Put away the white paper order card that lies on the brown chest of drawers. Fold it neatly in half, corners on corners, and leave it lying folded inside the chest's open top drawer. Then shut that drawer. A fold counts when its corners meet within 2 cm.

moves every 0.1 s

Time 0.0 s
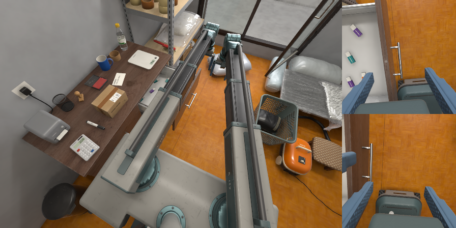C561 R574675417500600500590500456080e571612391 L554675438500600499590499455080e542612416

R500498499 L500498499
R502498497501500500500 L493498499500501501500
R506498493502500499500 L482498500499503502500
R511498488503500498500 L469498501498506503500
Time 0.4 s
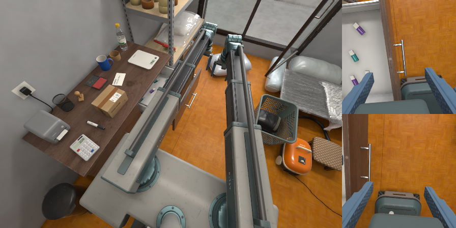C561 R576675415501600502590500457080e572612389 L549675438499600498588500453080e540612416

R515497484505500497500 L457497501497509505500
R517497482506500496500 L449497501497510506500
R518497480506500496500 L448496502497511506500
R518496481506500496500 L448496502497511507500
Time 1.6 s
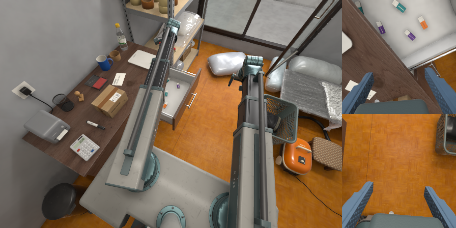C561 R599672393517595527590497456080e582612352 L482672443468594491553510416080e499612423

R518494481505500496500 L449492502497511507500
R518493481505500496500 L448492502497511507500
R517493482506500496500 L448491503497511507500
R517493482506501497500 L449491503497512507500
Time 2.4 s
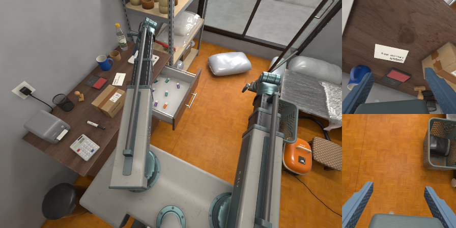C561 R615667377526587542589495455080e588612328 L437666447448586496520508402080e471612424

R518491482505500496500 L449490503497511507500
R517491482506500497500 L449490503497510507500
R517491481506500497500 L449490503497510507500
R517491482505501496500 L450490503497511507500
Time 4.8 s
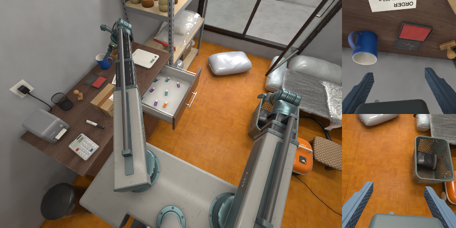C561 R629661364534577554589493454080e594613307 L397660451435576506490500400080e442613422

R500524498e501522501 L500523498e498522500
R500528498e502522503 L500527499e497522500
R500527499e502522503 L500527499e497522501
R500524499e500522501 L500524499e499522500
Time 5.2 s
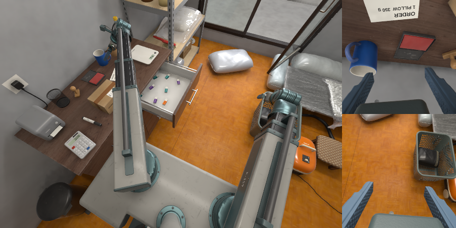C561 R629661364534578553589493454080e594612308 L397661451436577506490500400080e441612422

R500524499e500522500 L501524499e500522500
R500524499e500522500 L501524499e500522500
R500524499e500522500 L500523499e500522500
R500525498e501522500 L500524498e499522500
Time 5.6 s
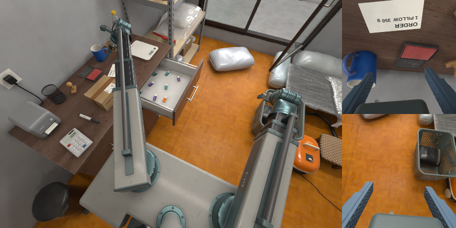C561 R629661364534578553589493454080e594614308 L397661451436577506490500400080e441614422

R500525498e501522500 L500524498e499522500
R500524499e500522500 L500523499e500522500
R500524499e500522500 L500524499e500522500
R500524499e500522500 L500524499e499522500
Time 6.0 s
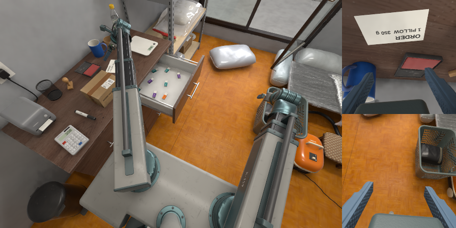C561 R629661363534578553589493454080e594612308 L397661450436577506490500400080e442612422

R500524499e501522501 L500524499e499522500
R500524499e500522500 L500524499e500522500
R500524499e500522501 L500524499e500522500
R500523499e500522500 L500522499e501522500
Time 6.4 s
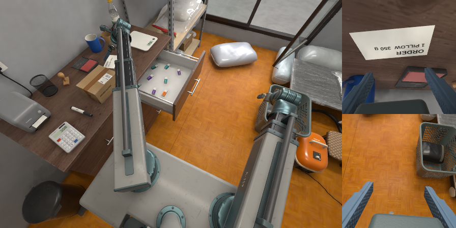C561 R629661364534578553589493454080e594612308 L397661450436577506490500400080e441612422

R500519499e499522497 L500518499e503522499
R500512499e499516497 L501512499e503516499
R500505499e499507499 L500505499e501507499
hold
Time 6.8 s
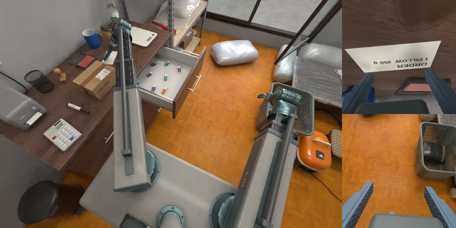C561 R629660364534577554589493454080e594612307 L397660451435575506490500400080e442612422

hold
hold
L501498499
L502499499500500499500
L502501500500500498500
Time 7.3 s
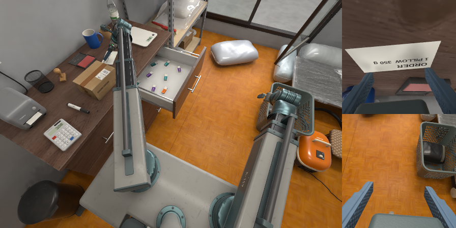C561 R629660364534577554589493454080e594612307 L397660451435576506490500400080e442612422

L503502501500501498500
L503502501500501497500
L503503501500500497500
L502503500500500496500
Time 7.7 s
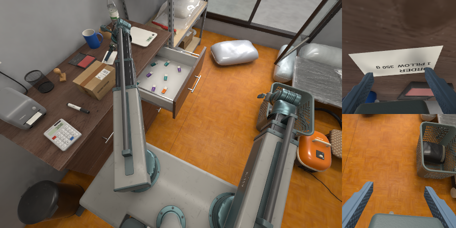C561 R629661364534577554589493454080e594612307 L399662451438578506490500401080e442612423

L501504499500500496500
L500503499500500496500
L500504499499500496500
L500504499499500495500
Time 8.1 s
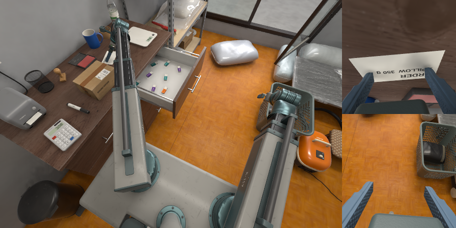C561 R629661364534577554589493454080e594612307 L399664451443582506490500401080e439612423

L500504499500500495500
L500498499500500501500
hold
hold
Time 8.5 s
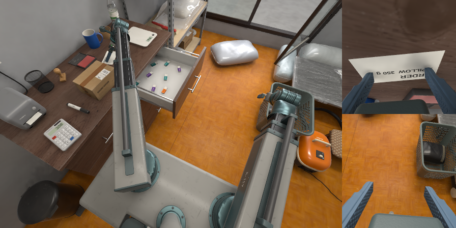C561 R629661364534577554589493454080e594612307 L399664451443582506489500401080e439612423

hold
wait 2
L500499499
L500500499500500499492
hold
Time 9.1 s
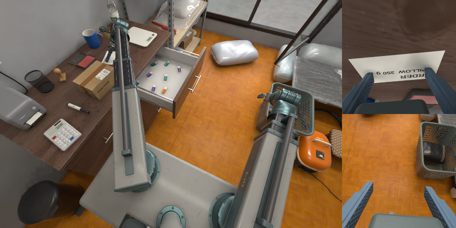C560 R629660364534577554589493454080e594612308 L399664452443582506489500401080e439612423

hold
hold
hold
hold
L500500500500500499495
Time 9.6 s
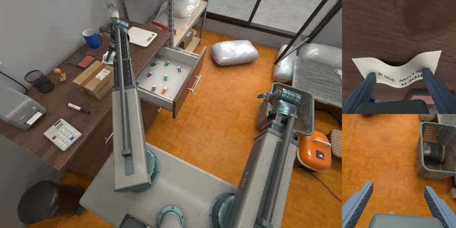C560 R629660364534577554589493454080e594612308 L399664452443582506489500401072e439612423

hold
L500499500500500500495
L500498500500500501500
L500496499501500502500
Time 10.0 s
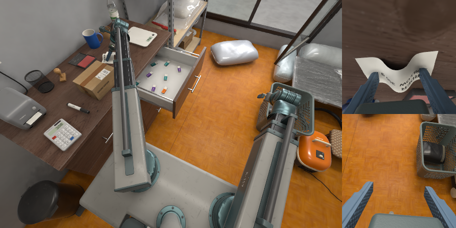C560 R629660364534577554589493454080e594612308 L399664452443582506489500401063e439612423

L500495499501500502500
hold
hold
L500498499500500500496
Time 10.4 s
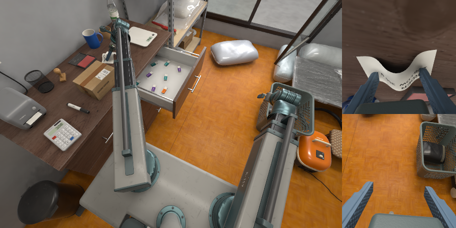C561 R629661364534577554589493454080e594612307 L399663451441581506489500401063e440612423

hold
hold
hold
hold
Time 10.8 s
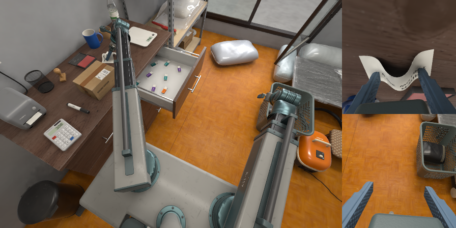C561 R629661364534577554589493454080e594612307 L399663451441581506489500401059e440612423

hold
L500498499500500500496
L500495499500500502500
L500493499500500504496
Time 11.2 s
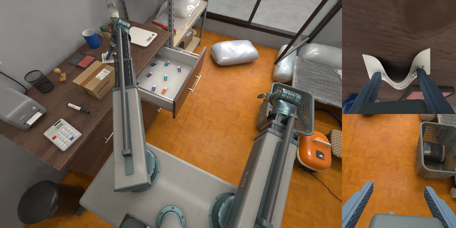C561 R629660364534577554589493454080e594612307 L399663451440580506489500401055e441612423

L501494499501500503500
L500496499
hold
L500498499500500500496
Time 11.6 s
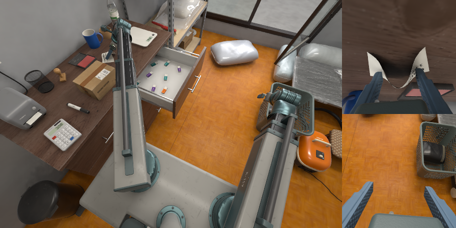C561 R629661364534577554589493454080e594612307 L399662452438578507489500401047e442612422

L500495499500500503500
L500491499500500505493
L500490499501500506500
L501491499501500505490
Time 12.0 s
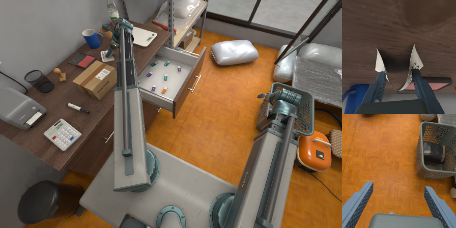C561 R629661364534577554589493454080e594612307 L399659451434574507489500401040e444612422

L501492499500500504490
L500492499500500504500
L500494499
hold
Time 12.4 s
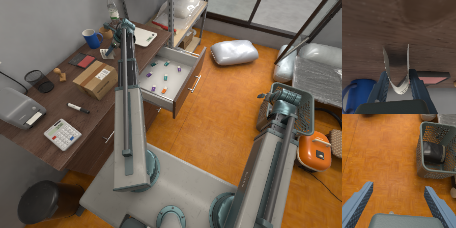C561 R629661364534577554589493454080e594612307 L399657452430571507489500401030e447612422

hold
L500498499500500500490
L500498499500500500490
L500498499500500500490
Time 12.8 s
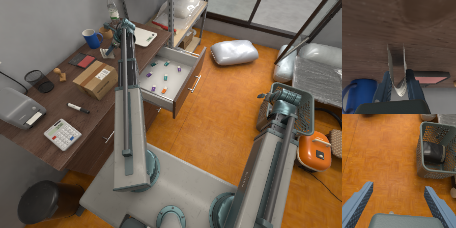C561 R629661364534577554589493454080e594612307 L399657452430571507489500401020e447612422

L500498499501500500490
L500498499501500500490
hold
L500499499500500500495
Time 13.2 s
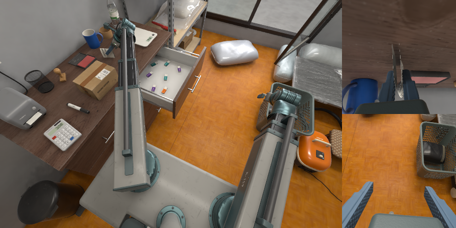C561 R629661364534577554589493454080e594612307 L399657452430571508489500401004e447612422

L500499499500500500495
hold
hold
hold
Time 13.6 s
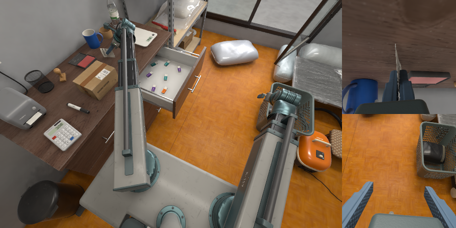C561 R629661364534577554589493454080e594612307 L399657452430571508489500401002e447612422

hold
L500498499
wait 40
L508493498500501503500
L518488498501503506500
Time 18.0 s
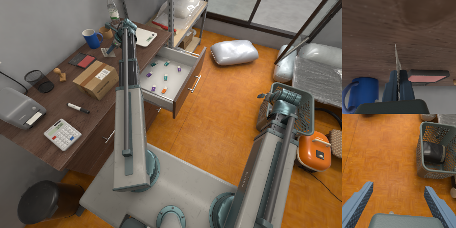C561 R629660364534577554589493454080e594612307 L401656451428568509488500401002e448612421

L532490498505506504500
L543496498509509499500
L546500497512510495500
L544503498512510493500
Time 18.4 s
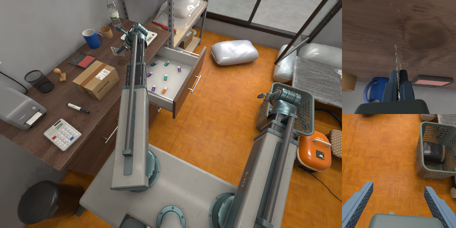C561 R629661364534577554589493454080e594612307 L419655451431567527476514404002e462612410

L543503498512511491500
L543502498512511491500
L543499497512510491500
L543498498511510491500
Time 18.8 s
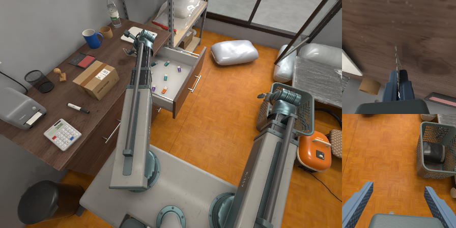C561 R629661364534577554589493454080e594612307 L438656450446569549465534413002e470612396

L545498498510511490500
L547498498509511489500
L550500498507511487500
L551502498505511486500
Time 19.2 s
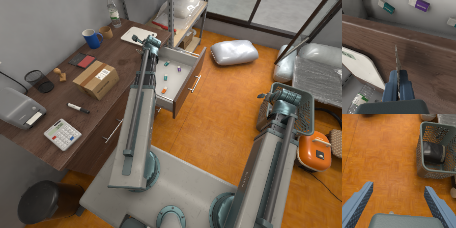C561 R629661364534577554589493454080e594612307 L459656449467569564459551424002e477612385

L552505498502511486500
L552507497499511486500
L551508498498511485500
L549507498496511485500
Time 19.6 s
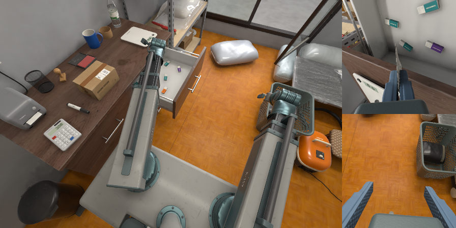C561 R629661364534577554589493454080e594612307 L481659449493575566460559430002e482612382

L548506498496511486500
L549504497496511486500
L549502497495510486500
L547500497495510486500
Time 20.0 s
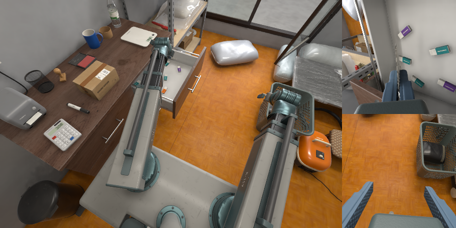C561 R629661364534577554589493454080e594612307 L503661448518578560461562432002e487612385

L539498498497509488500
L528497498498506491500
L514497498499503495500
L504498498
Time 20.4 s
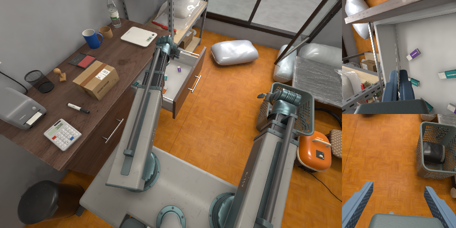C561 R629661364534577554589493454080e594612307 L513661447531577556463564433002e489612387

hold
hold
L499499500500500500500
hold
R500500499 L500500499
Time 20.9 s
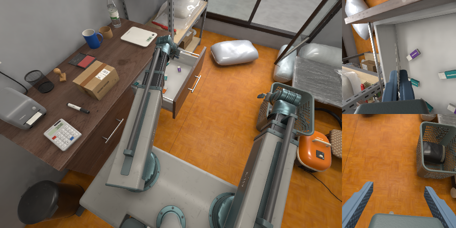C561 R629661364534577554589493454080e594612307 L513661447531577556463564433002e489612388

R500504499e500505500 L500503499e500505500
R500509499e500511500 L500509499e500511500
R499515499e500516500 L499515499e500516500
R499520499e500520501 L499520499e500520501
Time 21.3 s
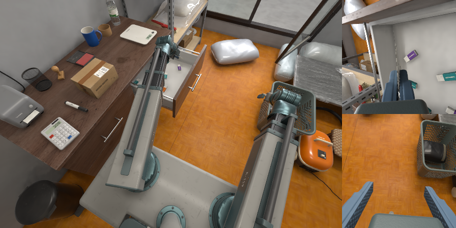C561 R629661364534577554589493454080e594611307 L513661447531577556463564433002e489611387

R500525499e501522502 L500525499e501522503
R500527500e502522504 L500527499e502522504
R500526500e502522503 L500526500e501522503
R500524499e500522501 L500524499e500522501
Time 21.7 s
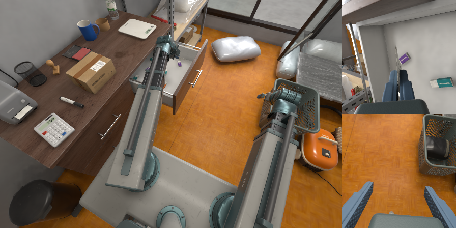C561 R629661364534578553589493454080e594611308 L513662447531578554462562432002e489611388

R500524499e500522500 L500524499e500522501
R500524499e500522500 L500524499e500522501
R499525499e501522501 L500525500e500522502
R499525499e500522500 L499524499e500522501
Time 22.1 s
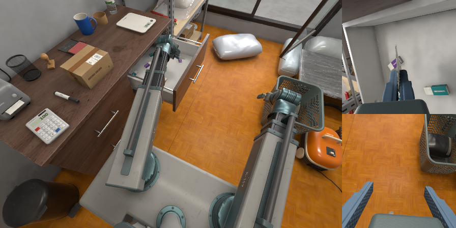C561 R629661364533578553589493454080e594611308 L513662447531578554462562432002e489611388

R500524499e500522500 L499523499e500522500
R500524499e500522500 L500524499e500522500
R500524499e500522500 L500524499e501522501
R500525499e500522501 L500525499e500522501
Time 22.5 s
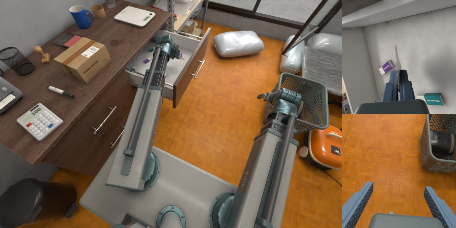C561 R629661364534578553589493454080e594611308 L513661447531578555462563432002e489611388

R500524499e500522501 L500524499e500522501
R500524500e500522501 L500524500e500522501
R500522500e500522500 L500522500e500522500
R499518499e498522497 L499518499e498522497
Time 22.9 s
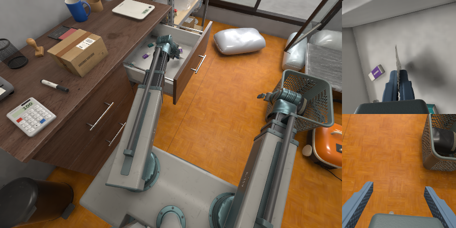C561 R629661364534577554589493454080e594611308 L513661447531578555462563432002e489611388

R499512499e498516497 L499512499e498516497
R500505499e499507499 L500505499e500507499
hold
hold
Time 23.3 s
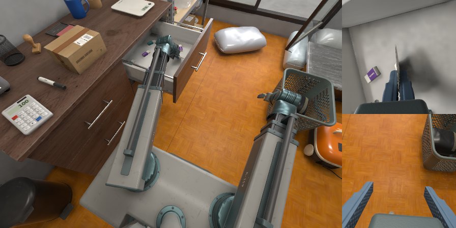C561 R629661364534577554589493454080e594612307 L513661447531577556463564433002e489612387

hold
L499498499500500500538
hold
hold
L500499500
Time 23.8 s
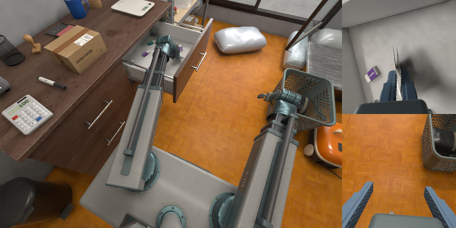C561 R629661364534577554589493454080e594612307 L513661447531577556463564433014e489612387

hold
hold
L500498499
L498498495
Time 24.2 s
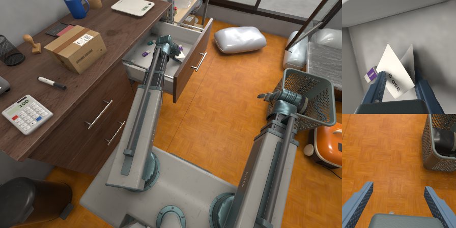C561 R629661364534577554589493454080e594612307 L513661447531577556463564433040e489612388

L495498490
L491498484
L488499479
L487499476
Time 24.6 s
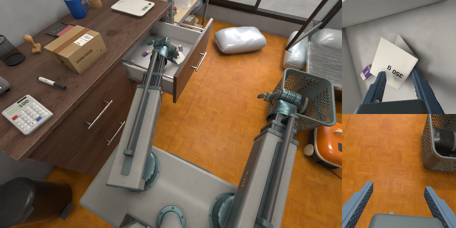C561 R629661364534577554589493454080e594612307 L509661441531577556463564433040e486612381

L487498475
L491498482
L496499492
hold
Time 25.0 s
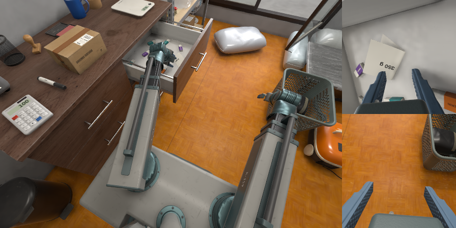C561 R629661364534577554589493454080e594612307 L505661434531577556463564433040e483612374

hold
hold
hold
hold
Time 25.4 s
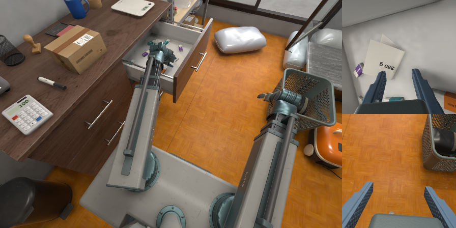C561 R629661364534577554589493454080e594612307 L505661434531577556463564433040e483612374

hold
L499498499
hold
hold
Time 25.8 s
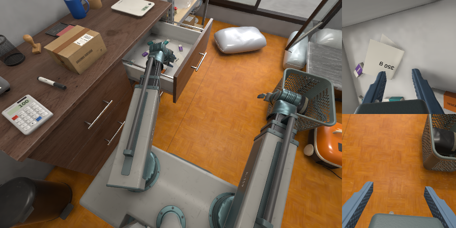C561 R629661364534577554589493454080e594612307 L505661434531577556463564433040e483612374

L501499500498498498500
L502499501496496495500
L502499502494493491500
L502499502493491489500
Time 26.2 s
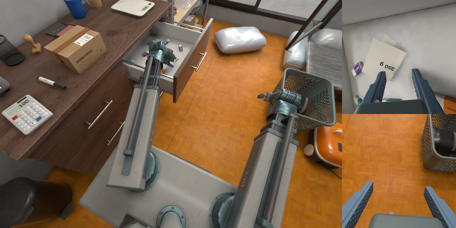C561 R629661364534577554589493454080e594612307 L506661434533577554469563429040e482612376

L502499502492490488500
L503499503491490488500
L503499503491490488500
L502498502492490488518
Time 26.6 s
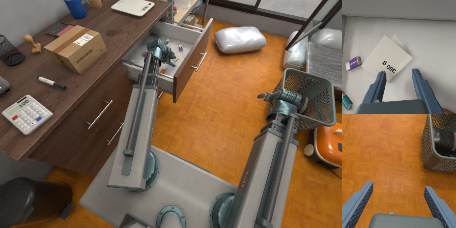C561 R629661364534577554589493454080e594612307 L507661436540578549494556417040e480612380

L502497502492490488500
L503497503492490488500
L503497503491490489500
L504498503491490489500
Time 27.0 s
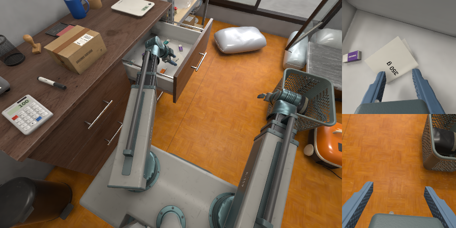C561 R629661364534577554589493454080e594612307 L508660437546576546516543411048e478612384

L504499504490490490500
L505501505489490492500
L506503506487490493500
L507505506486491495500
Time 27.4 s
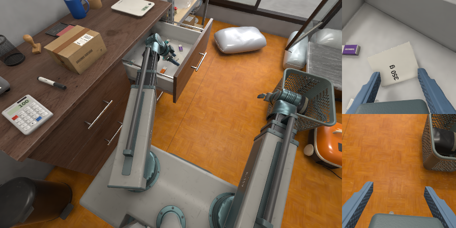C561 R629661364534577554589493454080e594612307 L511661440549578540534524409058e478612390

L507506506486491496500
L507505506486491496500
L506504505488493497500
L505502504492496498500
